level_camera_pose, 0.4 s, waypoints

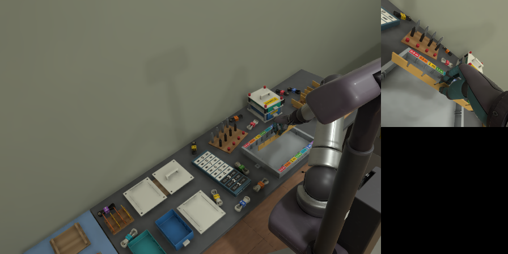R 337 1183 1214, -4 100 7, -60 -8 79, 0, tips 15 40 125, 24 54 125, 7 54 125, -10 43 56, -22 41 51. Base. Camera 1298, -8 66 74, 99 12 0
R584796553496600507440492579000t500500500i500500500m500500500r500500500l500500500 B500500500

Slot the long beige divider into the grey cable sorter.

R587800550496600507442492581000t501512496i499494498m499493496r500499500l501499501
